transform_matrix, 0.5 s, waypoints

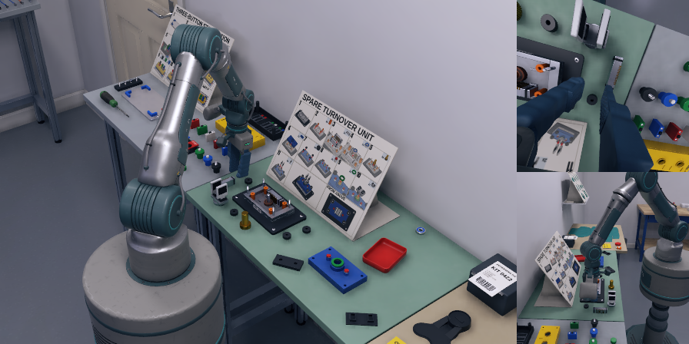R 527 226 931, -6 5 -100, 23 97 3, 31. Base. Camera -745 -1081 2218, 59 56 -58, 68 -74 -2
matrix: -0.970 0.235 -0.061 0.527 0.232 0.971 0.050 0.226 0.072 0.035 -0.997 0.931; gripper: 0.031
base: 0.000 0.000 0.000

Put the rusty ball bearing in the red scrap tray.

matrix: -0.905 0.327 -0.272 0.509 0.258 0.931 0.259 0.104 0.337 0.164 -0.927 0.950
